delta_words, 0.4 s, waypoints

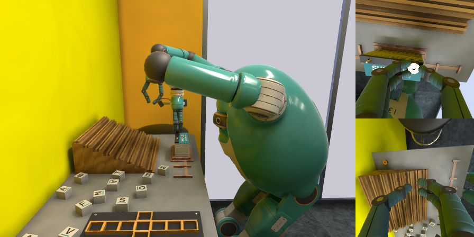R -128 211 1205, -17 99 0, 99 17 1, 11, tips 0 -15 145, 12 13 146, -12 14 146. L -4 316 1067, 0 100 -1, -7 1 100, 14, tips 0 16 144, 12 -15 146, -12 -14 146. Base. Camera 414, 0 24 97, 100 1 0

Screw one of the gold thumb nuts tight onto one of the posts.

R right 0t500501500i500499500m500500500 L right 2 cw 34 close 14t500485494i500513495m500510496
